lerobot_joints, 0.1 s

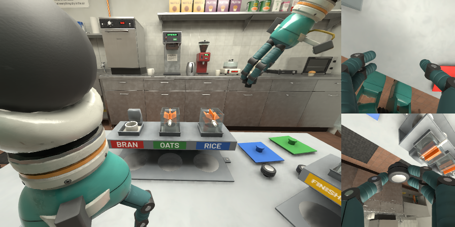R joints 80 70 -61 91 94 -66 -91, 578 -242 302, 37 31 -88, -64 77 0, 31, tips 0 -24 145, 12 24 146, -12 23 146. L joints 72 45 -78 129 -110 86 33, 287 89 110, 1 0 -100, 43 -90 0, 73, tips 0 46 145, 12 -45 147, -12 -45 147. Torso joints 487. Base. Head 0 23. Camera 200 0 341, 92 0 -39, 0 -100 0
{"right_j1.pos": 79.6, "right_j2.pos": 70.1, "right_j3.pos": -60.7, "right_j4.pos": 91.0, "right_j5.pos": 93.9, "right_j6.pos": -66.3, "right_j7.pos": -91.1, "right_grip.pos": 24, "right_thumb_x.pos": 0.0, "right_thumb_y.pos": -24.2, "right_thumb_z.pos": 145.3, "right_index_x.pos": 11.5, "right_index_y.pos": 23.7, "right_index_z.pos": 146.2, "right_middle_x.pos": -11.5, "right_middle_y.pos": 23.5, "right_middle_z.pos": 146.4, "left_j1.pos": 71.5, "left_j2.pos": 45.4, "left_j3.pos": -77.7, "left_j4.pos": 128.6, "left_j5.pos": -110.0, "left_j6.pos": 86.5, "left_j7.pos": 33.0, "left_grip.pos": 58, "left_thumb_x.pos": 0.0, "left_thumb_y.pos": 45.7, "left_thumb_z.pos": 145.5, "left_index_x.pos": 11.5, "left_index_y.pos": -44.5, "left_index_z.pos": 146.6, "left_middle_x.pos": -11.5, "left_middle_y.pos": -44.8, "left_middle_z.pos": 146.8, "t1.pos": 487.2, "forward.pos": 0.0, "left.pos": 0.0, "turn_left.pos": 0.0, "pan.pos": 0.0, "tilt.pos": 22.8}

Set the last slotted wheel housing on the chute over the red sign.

{"right_j1.pos": 79.7, "right_j2.pos": 70.0, "right_j3.pos": -60.7, "right_j4.pos": 91.0, "right_j5.pos": 93.9, "right_j6.pos": -66.4, "right_j7.pos": -91.1, "right_grip.pos": 13, "right_thumb_x.pos": 0.0, "right_thumb_y.pos": -17.1, "right_thumb_z.pos": 143.0, "right_index_x.pos": 11.5, "right_index_y.pos": 17.3, "right_index_z.pos": 144.4, "right_middle_x.pos": -11.5, "right_middle_y.pos": 16.5, "right_middle_z.pos": 144.9, "left_j1.pos": 71.5, "left_j2.pos": 45.5, "left_j3.pos": -77.6, "left_j4.pos": 128.7, "left_j5.pos": -110.0, "left_j6.pos": 86.4, "left_j7.pos": 33.0, "left_grip.pos": 58, "left_thumb_x.pos": 0.0, "left_thumb_y.pos": 46.0, "left_thumb_z.pos": 145.5, "left_index_x.pos": 11.5, "left_index_y.pos": -44.9, "left_index_z.pos": 146.7, "left_middle_x.pos": -11.5, "left_middle_y.pos": -44.6, "left_middle_z.pos": 146.7, "t1.pos": 487.2, "forward.pos": 0.7, "left.pos": 34.5, "turn_left.pos": -2.7, "pan.pos": 0.0, "tilt.pos": 22.9}
